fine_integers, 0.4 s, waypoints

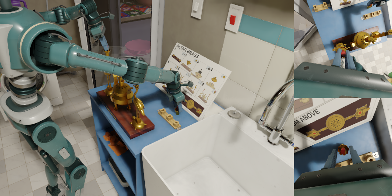R 547 -478 46, 24 -11 -96, -41 -91 0, 39. L 400 -94 316, 22 -23 -95, -71 -70 0, 13. Base. Camera -263 -976 786, 60 54 -59, 68 -74 2
54677,-47757,4615,29900,-6395,3988,3906,39989,-9366,31602,27526,-11462,4446,1254,0,0,0

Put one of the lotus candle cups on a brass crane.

54675,-47771,4632,29899,-6398,3990,3906,39995,-9358,30210,27535,-11457,4441,146,-3,-16,-2
